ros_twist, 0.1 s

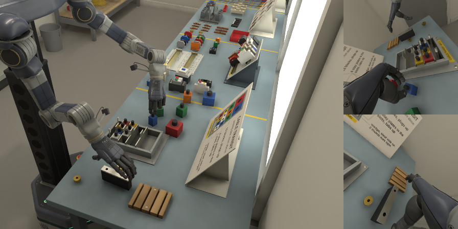R 480 -314 98, -1 -9 -100, 100 -10 0, 96, tips 15 -36 106, 21 130 107, 4 130 108, -12 131 105, -31 124 85. L 482 68 91, 0 0 -100, -37 93 0, 17, tips 15 -31 124, 24 -63 125, 6 -62 126, -10 -40 66, -21 -39 59. Base. Camera 877 -953 960, -22 74 -63, 95 32 5

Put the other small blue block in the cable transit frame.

right_twist: {linear: {x: 0.000, y: 0.000, z: 0.000}, angular: {x: 0.00, y: 0.00, z: 0.00}}
right_gripper: {position: 0.096}
right_thumb: {thumb_x: 0.000, thumb_y: 0.000, thumb_z: 0.000}
right_index: {index_x: 0.000, index_y: 0.000, index_z: 0.000}
right_middle: {middle_x: 0.000, middle_y: 0.000, middle_z: 0.000}
right_ring: {ring_x: 0.000, ring_y: 0.000, ring_z: 0.000}
right_little: {little_x: 0.000, little_y: 0.000, little_z: 0.000}
left_twist: {linear: {x: -0.001, y: 0.001, z: -0.060}, angular: {x: 0.00, y: 0.00, z: 0.00}}
left_gripper: {position: 0.009}
left_thumb: {thumb_x: 0.000, thumb_y: -0.023, thumb_z: 0.000}
left_index: {index_x: 0.000, index_y: 0.019, index_z: 0.000}
left_middle: {middle_x: 0.000, middle_y: 0.027, middle_z: 0.001}
left_ring: {ring_x: 0.000, ring_y: 0.000, ring_z: 0.000}
left_little: {little_x: 0.000, little_y: 0.000, little_z: 0.000}
cmd_vel: {linear: {x: 0.000, y: 0.000}, angular: {z: 0.00}}
